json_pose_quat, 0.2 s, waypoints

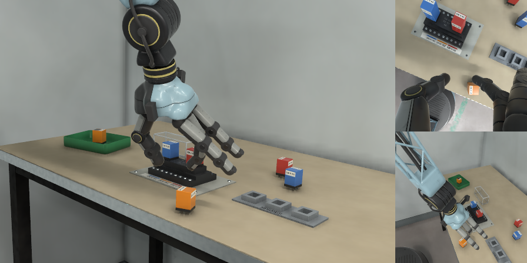R 571 -110 95, 32 11 -94, 40 -91 3, 49, tips 0 -37 176, 30 122 160, 0 35 178, -30 124 157. Camera -40 -765 347, 70 68 -21, 70 -71 4
{"arm": {"position": [0.571, -0.110, 0.095], "rotation": [0.020, -0.964, -0.206, -0.170], "gripper": 0.049, "thumb": [0.000, -0.037, 0.176], "index": [0.030, 0.122, 0.160], "middle": [0.000, 0.035, 0.178], "ring": [-0.030, 0.124, 0.157]}}

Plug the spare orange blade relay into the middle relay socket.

{"arm": {"position": [0.559, -0.154, 0.092], "rotation": [0.019, -0.965, -0.203, -0.166], "gripper": 0.050, "index": [0.030, 0.126, 0.156]}}
